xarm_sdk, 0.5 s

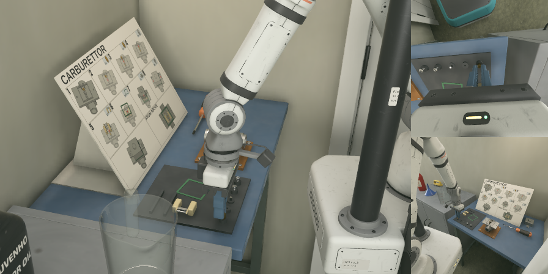R -8 416 27, 0 0 -100, -97 23 0, 7. Base. Camera -892 428 699, 87 2 -49, 3 -100 2
arm.set_servo_cartesian([-7.7, 416.0, 26.6, 179.9, -0.1, -103.1])
arm.set_gripper_position(56)
base.move(0.0, 0.0, 0.0)

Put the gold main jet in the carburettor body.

arm.set_servo_cartesian([1.6, 415.4, 64.5, 179.9, 0.2, -101.1])
arm.set_gripper_position(0)
